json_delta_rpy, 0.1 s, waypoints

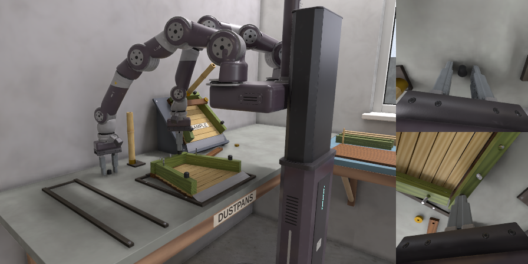R 342 123 91, -1 -1 -100, 71 71 -1, 0. L 505 358 15, 0 0 -100, 25 97 0, 36. Base. Camera -455 922 388, 64 -74 -20, -75 -66 0

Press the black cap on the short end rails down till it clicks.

{"right": {"position": {"x": -0.4, "y": 0.1, "z": 2.9}, "rotation": {"roll": 0.2, "pitch": -0.2, "yaw": 0.3}, "grip": 0.29}, "left": {"position": {"x": -0.2, "y": -0.3, "z": 1.0}, "rotation": {"roll": -0.2, "pitch": -0.4, "yaw": 0.5}, "grip": 0.39}, "base": {"forward": -0.2, "left": 0.1, "turn_left": 0.0}}
